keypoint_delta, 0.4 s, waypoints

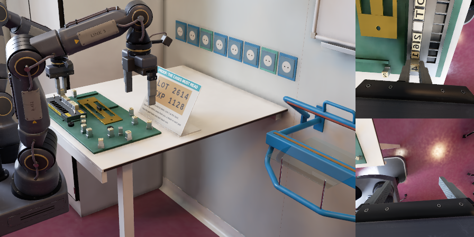R -101 481 1240, 0 100 0, 60 0 -80, 110. L -502 743 1944, 0 100 0, -80 0 -59, 17. Base. Camera 818, 1 41 91, 100 -1 0

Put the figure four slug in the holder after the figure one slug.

R500500499501500500501500500 L500511500505500505494500497 B500500500
